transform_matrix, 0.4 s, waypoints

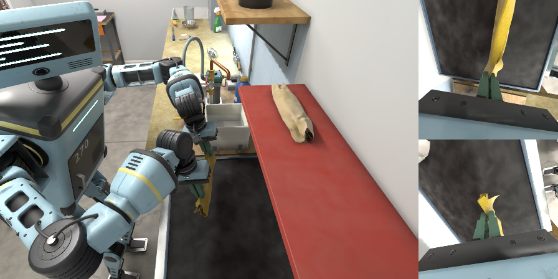R 525 -168 132, 29 -2 -96, -96 6 -29, 5. L 535 8 134, 30 -2 -95, -95 7 -30, 2. Base. Camera 590 -599 746, -6 74 -67, 100 9 0
right matrix: -0.059 -0.956 0.287 0.525 -0.998 0.056 -0.019 -0.168 0.002 -0.288 -0.958 0.132; gripper: 0.005
left matrix: -0.068 -0.951 0.302 0.535 -0.998 0.066 -0.017 0.008 -0.003 -0.303 -0.953 0.134; gripper: 0.002
base: 0.000 0.000 0.000

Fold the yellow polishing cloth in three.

right matrix: 0.008 -0.943 0.333 0.526 -1.000 -0.008 0.000 -0.179 0.003 -0.332 -0.943 0.145; gripper: 0.006
left matrix: -0.003 -0.939 0.344 0.523 -1.000 0.003 0.001 -0.004 -0.002 -0.344 -0.939 0.147; gripper: 0.000
